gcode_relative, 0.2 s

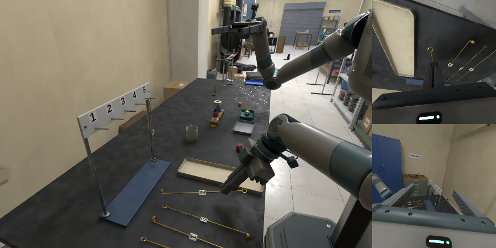R 600 -102 501, 47 88 -7, 88 -48 -1, 128. L 541 327 64, 53 4 -85, -26 96 -12, 2. Camera 530 814 528, 24 -86 -44, -97 -26 -1

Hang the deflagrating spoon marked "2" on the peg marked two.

T2 G91 G1 X24.1 Y9.2 Z37.1 A-10.3 B1.6 C9.6 S0.0
